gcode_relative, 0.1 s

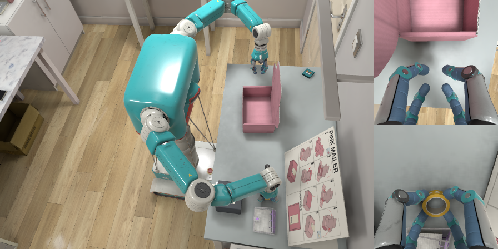R 518 -349 814, 5 6 -100, 79 -61 0, 37, tips 0 -24 123, 25 0 123, 0 26 123, -25 0 123. L 416 270 919, 3 -26 -96, -62 -76 19, 34, tips 0 24 123, 23 0 123, 0 -24 123, -24 0 123. Base. Camera 425 -821 2160, -21 49 -85, 97 21 -12

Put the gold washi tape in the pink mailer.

T1 G91 G1 X0.0 Y0.0 Z0.0 A0.0 B0.0 C0.0 S21.6
T2 G91 G1 X0.0 Y0.0 Z0.0 A0.0 B0.0 C0.0 S34.2
